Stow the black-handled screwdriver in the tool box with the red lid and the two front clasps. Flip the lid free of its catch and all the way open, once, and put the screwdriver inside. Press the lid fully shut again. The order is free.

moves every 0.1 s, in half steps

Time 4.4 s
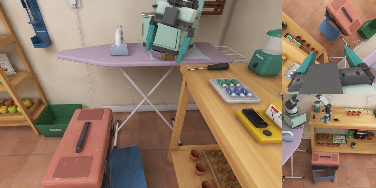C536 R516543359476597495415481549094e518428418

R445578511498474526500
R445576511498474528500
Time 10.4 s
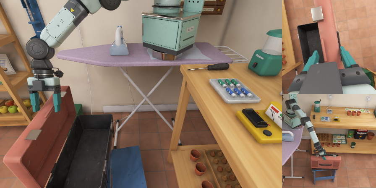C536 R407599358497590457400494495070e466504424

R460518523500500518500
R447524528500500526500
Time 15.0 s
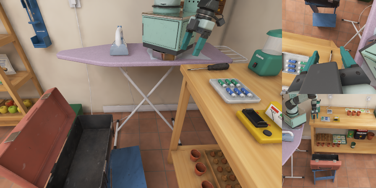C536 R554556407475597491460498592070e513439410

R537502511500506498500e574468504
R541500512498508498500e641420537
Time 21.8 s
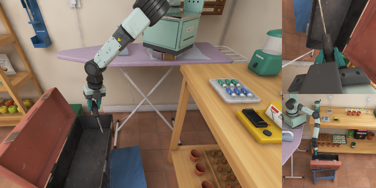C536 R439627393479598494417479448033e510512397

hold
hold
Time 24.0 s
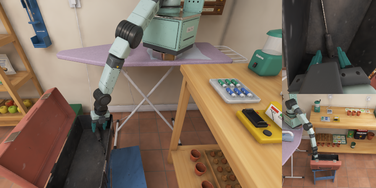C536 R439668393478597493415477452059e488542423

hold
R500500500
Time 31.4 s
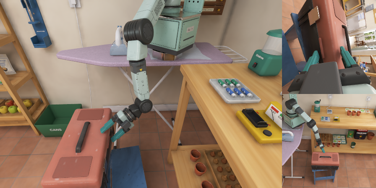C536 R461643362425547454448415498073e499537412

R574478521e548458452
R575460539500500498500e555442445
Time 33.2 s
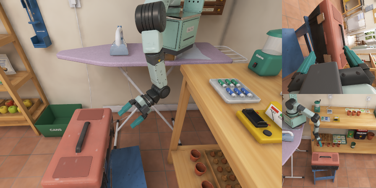C536 R482630375425548454447415497094e510522400

hold
hold
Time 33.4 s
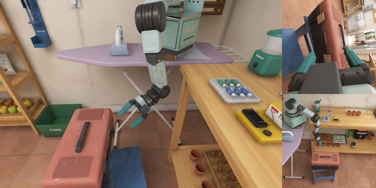C536 R482630375425548454447415497094e510522400

done
